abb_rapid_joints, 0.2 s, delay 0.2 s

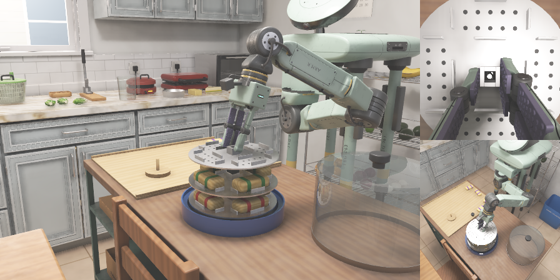R joints -79 103 62 92 81 99 -17, 713 258 180, 32 0 -95, -1 -100 0, 24. Torso joints 586. Base. Camera 1238 951 417, -53 -81 -26, -84 55 0
MoveAbsJ [-78.9,103.0,61.8,91.8,80.7,98.9,-17.2], vmax, fine, tool0;
g_MoveTo 23.6;
Set_torso [585.6];
Set_base [0.0,0.0,0.0];

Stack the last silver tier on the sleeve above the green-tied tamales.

MoveAbsJ [-79.5,101.8,62.6,93.4,81.4,98.0,-17.7], vmax, fine, tool0;
g_MoveTo 14.2;
